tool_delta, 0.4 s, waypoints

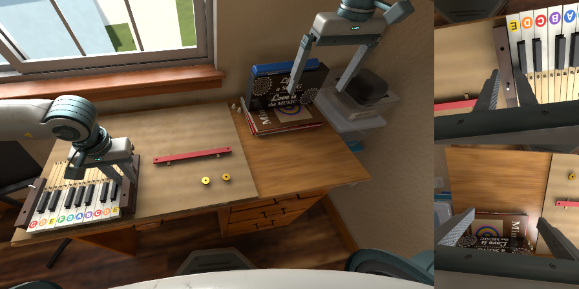R 269 294 421, 0 100 0, -100 0 -8, 128. L -278 505 252, 0 100 1, -98 0 -18, 29. Base. Camera 575, 0 79 61, 100 0 0

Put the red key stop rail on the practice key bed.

R500500499500500500500 L495485456500501500509 B500501500
